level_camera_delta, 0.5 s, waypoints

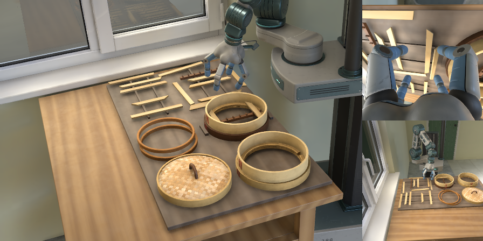R 74 951 1740, -24 96 12, -44 0 -90, 99, tips 0 -59 158, 59 0 157, 0 59 158, -59 0 158. Base. Camera 1045, -4 54 84, 100 8 0

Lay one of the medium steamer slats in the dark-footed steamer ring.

R498545503499504500499t500500500i500500500m500500500r500500500
